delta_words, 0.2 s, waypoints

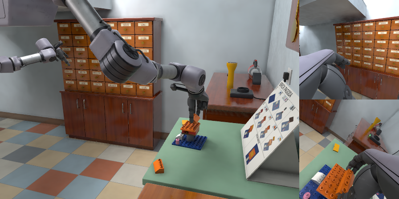R 186 370 979, 0 100 1, 38 -1 92, 58, tips 15 10 124, 24 83 125, 5 83 125, -12 43 56, -28 40 51. L -540 202 1587, 45 75 49, 41 31 -86, 96, tips 15 12 123, 26 -105 124, 5 -106 125, -16 -106 122, -40 -102 103. Base. Camera 496, 0 29 96, 100 1 0

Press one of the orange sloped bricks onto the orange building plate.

R right 1 down 9 away 11 cw 2 close 15t503534493i499484498m500483496r500500500l500500500 L right 0 tipaway 0 B500500500
